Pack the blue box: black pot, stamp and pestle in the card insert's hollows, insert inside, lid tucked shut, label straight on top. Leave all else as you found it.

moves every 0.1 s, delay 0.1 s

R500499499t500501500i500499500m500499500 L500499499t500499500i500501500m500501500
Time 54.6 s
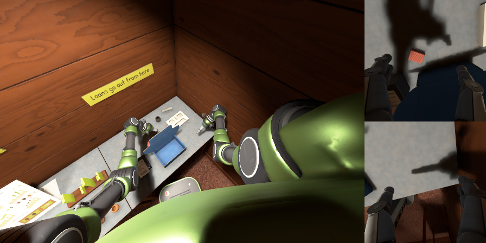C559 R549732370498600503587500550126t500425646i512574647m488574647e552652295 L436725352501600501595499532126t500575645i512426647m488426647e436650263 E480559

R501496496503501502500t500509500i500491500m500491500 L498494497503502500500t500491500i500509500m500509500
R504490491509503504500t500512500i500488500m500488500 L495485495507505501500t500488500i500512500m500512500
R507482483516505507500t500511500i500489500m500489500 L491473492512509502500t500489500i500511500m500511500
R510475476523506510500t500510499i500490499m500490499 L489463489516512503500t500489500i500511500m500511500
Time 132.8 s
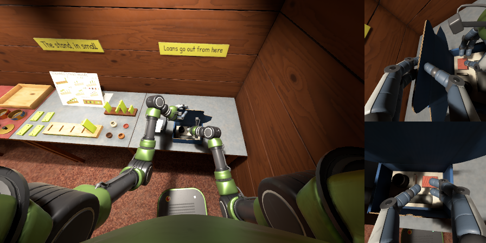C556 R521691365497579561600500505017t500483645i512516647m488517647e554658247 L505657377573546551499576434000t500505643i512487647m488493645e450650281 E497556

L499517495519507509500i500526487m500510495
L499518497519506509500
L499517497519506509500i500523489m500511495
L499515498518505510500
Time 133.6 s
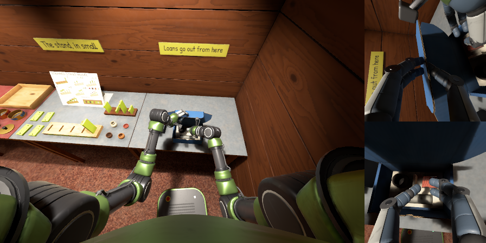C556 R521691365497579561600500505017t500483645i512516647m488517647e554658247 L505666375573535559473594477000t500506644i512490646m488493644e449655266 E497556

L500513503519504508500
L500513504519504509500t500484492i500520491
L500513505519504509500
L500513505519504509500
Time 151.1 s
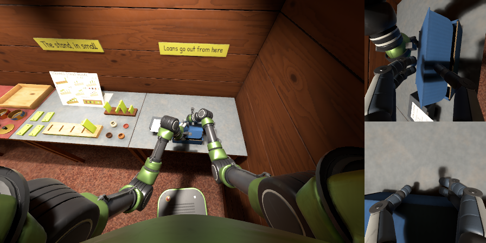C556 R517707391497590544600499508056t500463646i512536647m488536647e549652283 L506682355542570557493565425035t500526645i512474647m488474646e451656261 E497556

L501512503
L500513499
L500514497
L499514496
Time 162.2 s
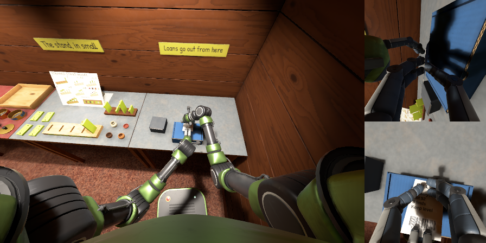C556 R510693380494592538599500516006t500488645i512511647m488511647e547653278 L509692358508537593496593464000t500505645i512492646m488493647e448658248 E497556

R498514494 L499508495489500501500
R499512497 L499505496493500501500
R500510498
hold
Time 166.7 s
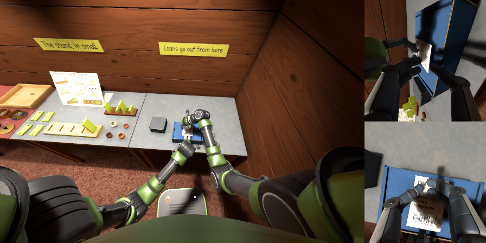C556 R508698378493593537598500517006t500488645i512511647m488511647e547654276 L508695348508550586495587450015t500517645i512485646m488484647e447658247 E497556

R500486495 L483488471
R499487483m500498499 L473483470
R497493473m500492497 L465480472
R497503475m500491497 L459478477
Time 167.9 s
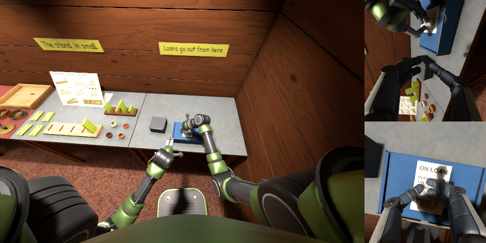C556 R508699369493593537598500517006t500488645i512511647m488511646e549656268 L482682333508550586495587450015t500517645i512485646m488484647e430656224 E497556

R500484495 L500499499
R498487481
R497493468
R498501471
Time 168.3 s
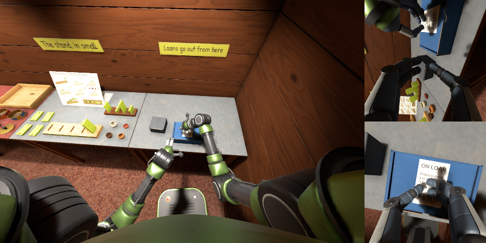C556 R507694365493593537598500517006t500488645i512511647m488511647e549656266 L482682333508550586495587450015t500517645i512485646m488484647e430655224 E497556

R499509483
R500515495
R500517499
R500512500
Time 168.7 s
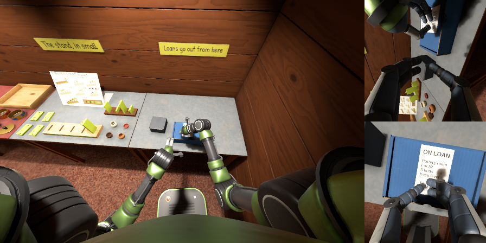C556 R507698360493593537598500517006t500488645i512511647m488511647e550658260 L482681333508550586495587450015t500517645i512485646m488484647e430656224 E497556

R500504499
R500498498
R500493498
R500484499
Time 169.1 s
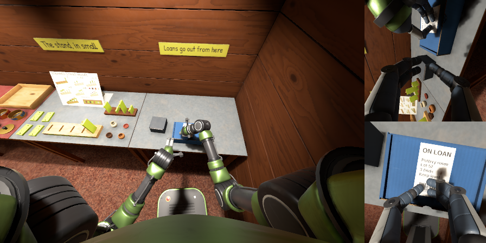C556 R507699360493593537598500517006t500488645i512511647m488511647e551658260 L482682333508550586495587450015t500517645i512485646m488484647e430656224 E497556

R500478499
R500482499
hold
R500497499
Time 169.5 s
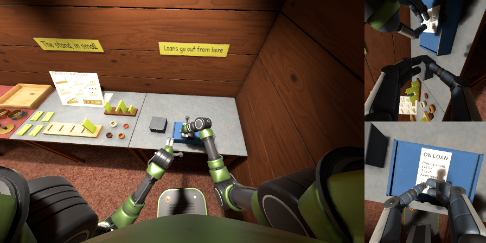C556 R507693360493593537598500517006t500488645i512511647m488511647e550658260 L482682333508550586495587450015t500517645i512485646m488484647e430656224 E497556

hold
hold
R511494493t500492500i500508500m500508500 L496498499t500508500i500491500m500491499
R522488486t500483500i500517500m500517500 L492496498t500517500i500483500m500483499
R535481477t500479500i500521500m500521500 L489495497
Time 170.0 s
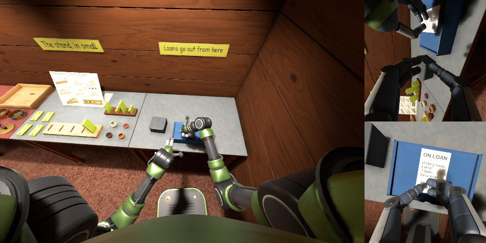C556 R508692359493593537598500517008t500487645i512512647m488512647e551658260 L482681333508550586495587450017t500518645i512483646m488483647e430655224 E497556

R543476473 L489495497i500489500m500489500
R548474470 L489495498
R548475470 L487494498
R542478473 L480492497
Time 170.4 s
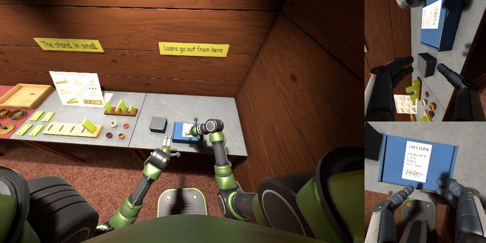C556 R522684351493593537598501518048t500467646i512531647m488532647e553658251 L478680333508550586495587450048t500533645i512468647m488468646e430655221 E497556

R534482478 L474490496
R521489486 L479492497
R510495493 L489495498m500499500
hold
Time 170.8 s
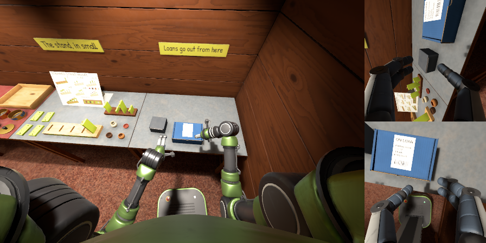C556 R535678342493593537598501517050t500466646i512533647m488533647e553658245 L470677332508550586495587450049t500534645i512468646m488468646e431654216 E497556

hold
hold
hold
hold
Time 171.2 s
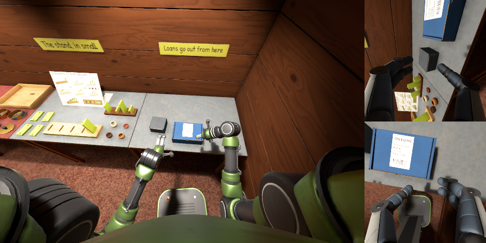C556 R535677342493593537598500517050t500466646i512533647m488533647e553658245 L469676332508550586495587450050t500534645i512468646m488467646e431654216 E497556

hold
hold
hold
hold
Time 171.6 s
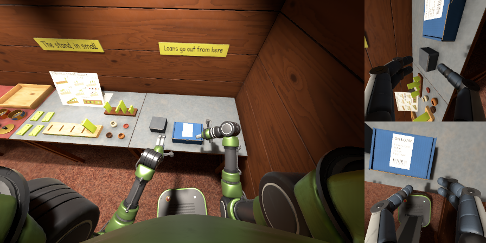C556 R535677342493593537598500517050t500466646i512533647m488533647e553658245 L469676332508550586495587450050t500534645i512468646m488467646e431654216 E497556

hold
hold
hold
hold
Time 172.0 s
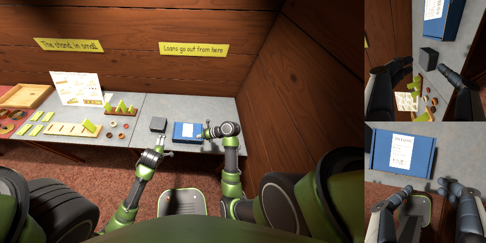C556 R535677342493593537598500517050t500466646i512533647m488533647e553658245 L469677332508550586495587450050t500534645i512468646m488467646e431654216 E497556

done
